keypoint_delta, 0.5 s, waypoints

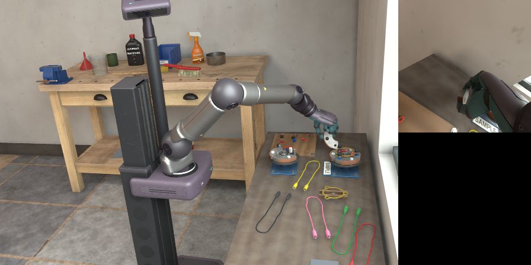R 431 751 1618, 12 98 13, 98 -9 -19, 16, tips 15 25 124, 16 69 125, 6 45 63, -10 43 56, -22 42 51. Base. Camera 829, -4 39 92, 99 10 0

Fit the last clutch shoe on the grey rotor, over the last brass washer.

R488521489588453583552456571t502518495i502482495m500500500r500500500l501499500 B500500500
